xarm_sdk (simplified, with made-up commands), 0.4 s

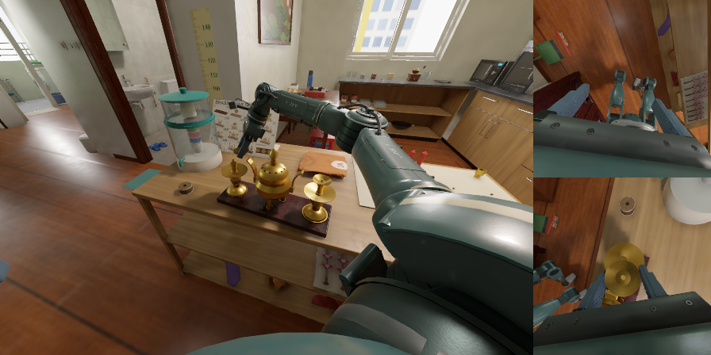R 622 -329 215, 24 40 -88, 86 -52 0, 57. L 314 160 356, 0 0 -100, 0 -100 0, 110. Base. Head -37 36. Camera 99 -53 518, 65 -49 -59, -60 -80 0
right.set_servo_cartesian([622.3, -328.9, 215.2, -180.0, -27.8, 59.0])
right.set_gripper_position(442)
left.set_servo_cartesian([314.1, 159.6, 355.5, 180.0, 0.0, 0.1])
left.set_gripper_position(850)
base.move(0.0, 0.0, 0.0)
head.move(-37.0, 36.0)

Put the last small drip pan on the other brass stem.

right.set_servo_cartesian([640.0, -301.2, 204.6, -180.0, -28.2, 59.0])
right.set_gripper_position(378)
left.set_servo_cartesian([314.2, 159.8, 355.4, 180.0, 0.0, 0.1])
base.move(-0.1, 0.0, 0.0)
head.move(-36.9, 36.1)
